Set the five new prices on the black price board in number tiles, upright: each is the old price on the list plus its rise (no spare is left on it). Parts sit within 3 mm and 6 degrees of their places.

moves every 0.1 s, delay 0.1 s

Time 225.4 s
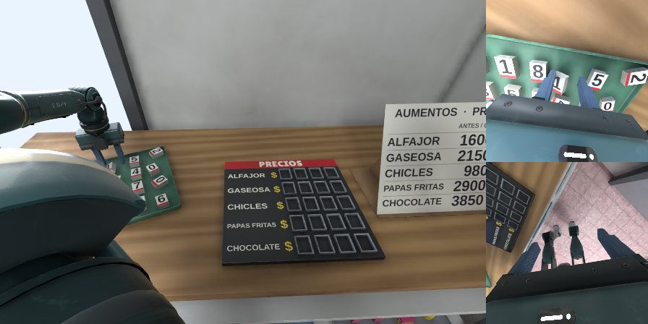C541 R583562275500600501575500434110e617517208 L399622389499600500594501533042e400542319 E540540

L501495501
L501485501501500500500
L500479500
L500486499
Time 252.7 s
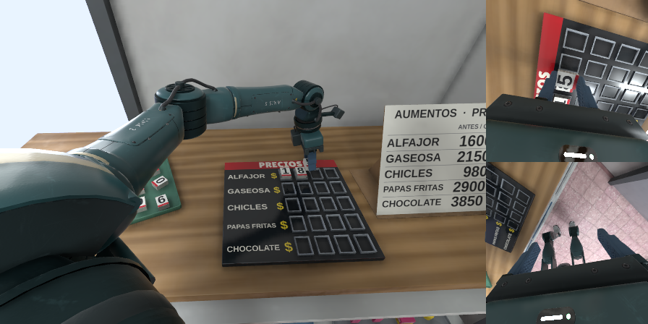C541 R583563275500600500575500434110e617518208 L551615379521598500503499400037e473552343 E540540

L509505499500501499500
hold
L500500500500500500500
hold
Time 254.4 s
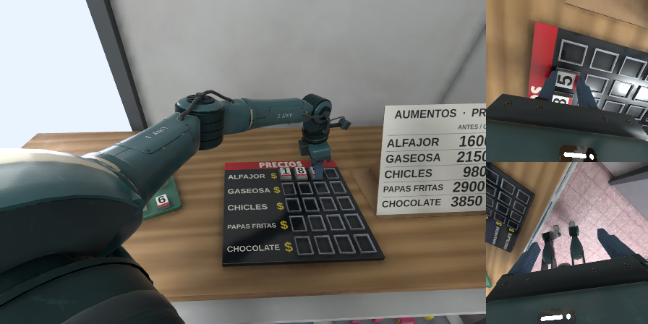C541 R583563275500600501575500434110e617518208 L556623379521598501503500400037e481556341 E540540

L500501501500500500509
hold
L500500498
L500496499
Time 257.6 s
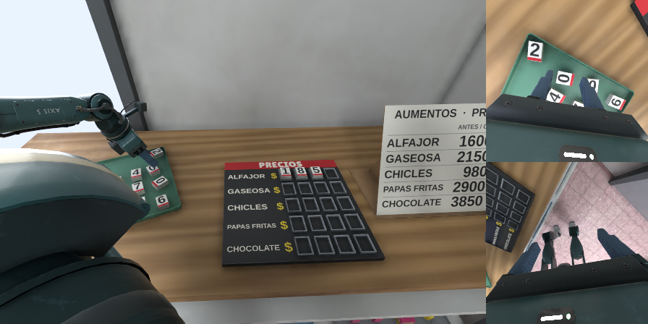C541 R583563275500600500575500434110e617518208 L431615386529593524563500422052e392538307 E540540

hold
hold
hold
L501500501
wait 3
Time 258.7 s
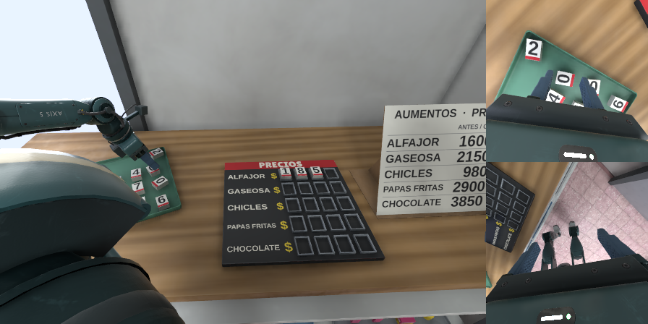C541 R583563275500600500575500434110e617518208 L431618385529593524563500423052e392538307 E540540

L500514500
L500510500
L500507500
L500505500
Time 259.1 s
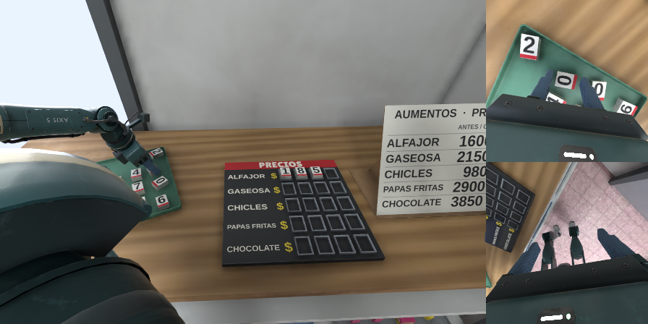C541 R583563275500600500575500434110e617518208 L431624386529593524563500423052e393538310 E540540

L500502500
hold
L500499500500500500460
L500500500500500500460
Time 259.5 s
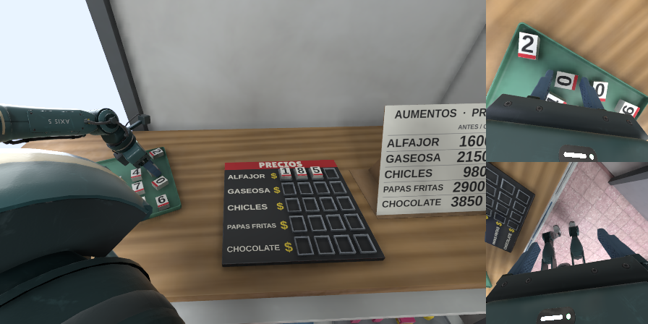C541 R583563275500600500575500434110e617518208 L431625386529593524563500422051e394539310 E540540

L500500500500500500460
L500500500500500500462
hold
hold
L499495500
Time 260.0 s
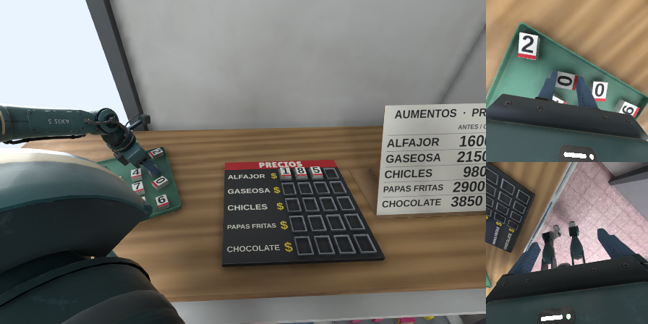C541 R583563275500600500575500434110e617518208 L431625386529593524563500422037e394539310 E540540

L499490500
L500486500
L502484500
L508486499
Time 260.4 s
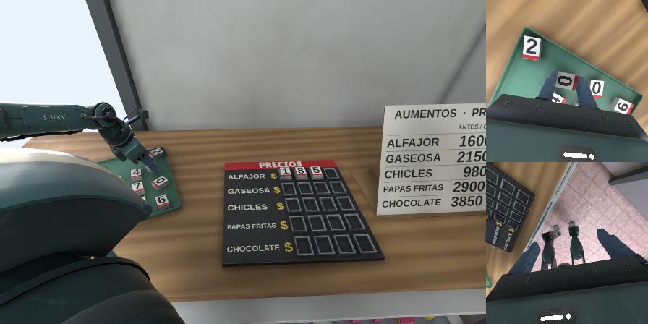C541 R583563275500600500575500434110e617518208 L431620386529593524563500423037e393538309 E540540

L517489499500502500500
L533492499500505500500
L548492499500507500500
L557492498499508500500
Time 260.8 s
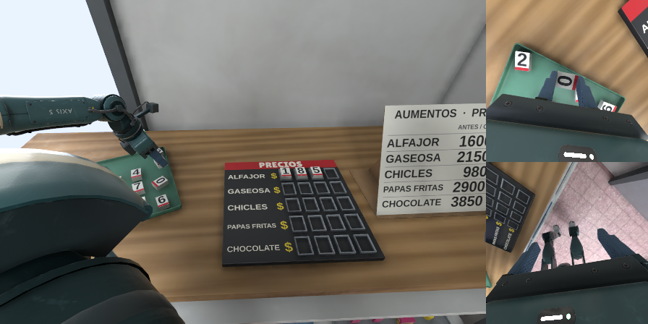C541 R583563275500600500575500434110e617518208 L441615385530593523559500420037e393538309 E540540

L560493497500508500500
L561494497500508499500
L561495497500509499500
L561497498500509500500
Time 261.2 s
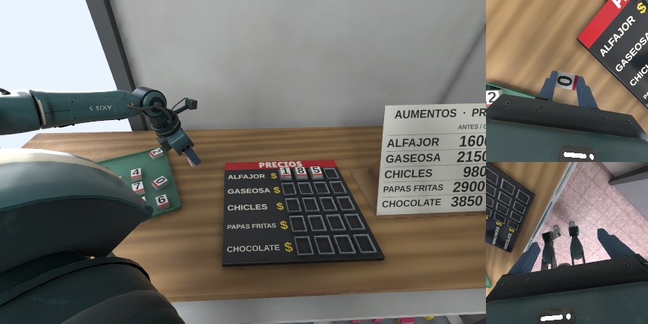C541 R583563275500600500575500434110e617518208 L467612384533593518549500413037e400541319 E540540

L562499498500508500500e530509530
L561499498500508500500
L561498498501509500500
L561500497500509499500
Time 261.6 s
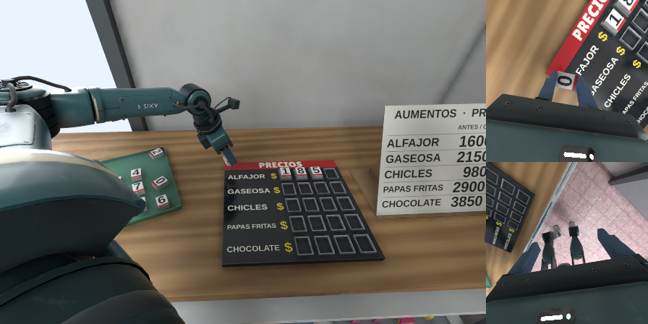C541 R583563275500600500575500434110e617518208 L494612382534593514537500407037e414545331 E540540

L561499497500508499500
L560499497500508500500
L560499497501508500500
L560500497501508500500
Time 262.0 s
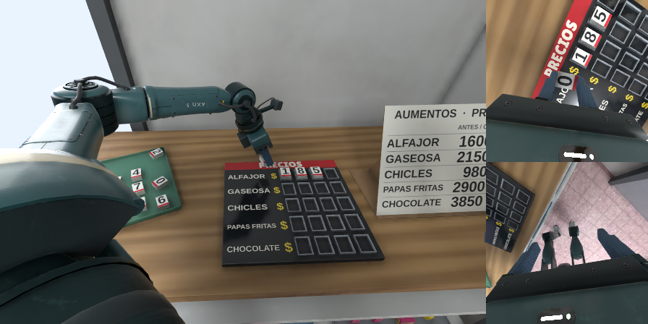C541 R583563275500600500575500434110e617518208 L521612381536593509524499403037e433549341 E540540

L560501498500508500500e555503510
L560503498500509499500e557502506
L560505497501509499500e559504501
L555507497501507500500e559507496
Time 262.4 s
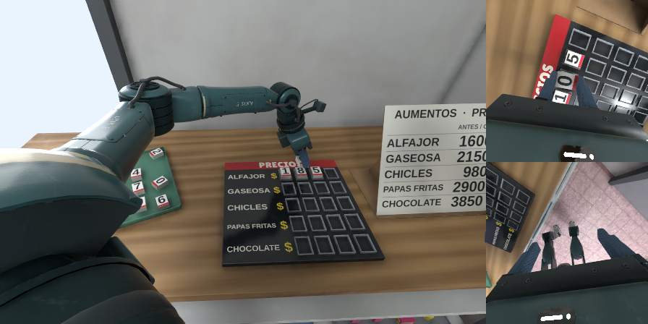C541 R583563275500600500575500434110e617518208 L548613380537593504511499401037e458551345 E540540

L548507498500506500500
L533508499500505500500
L519508499
L508505500501501499500
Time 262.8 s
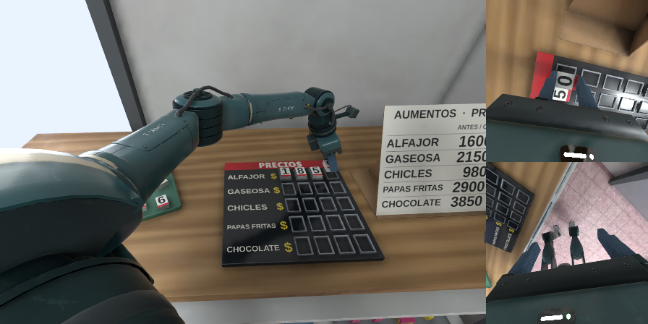C541 R583563275500600500575500434110e617518208 L566616378537593501503499400037e480554341 E540540

hold
L500500501
hold
hold
L501503501
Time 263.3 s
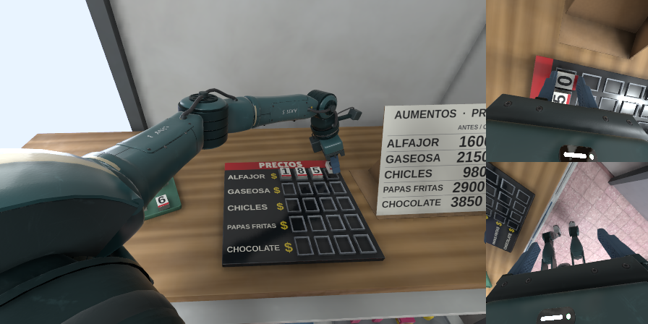C541 R583563275500600500575500434110e617518208 L567617378538593501502500400037e483555340 E540540

L502507502500499500500
L502509501
L501509500
L500509501
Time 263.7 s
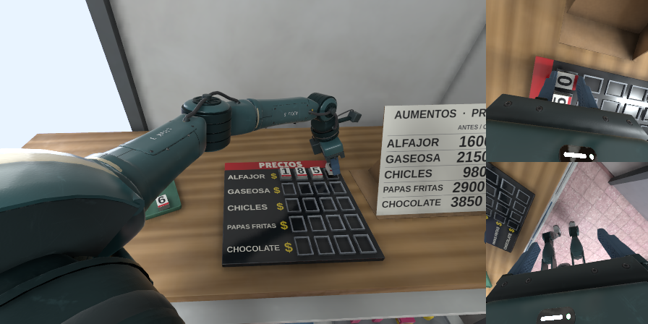C541 R583563275500600500575500434110e617518208 L568619379538592501503500400037e484556339 E540540

L500508501
L500507500
L500507500
hold
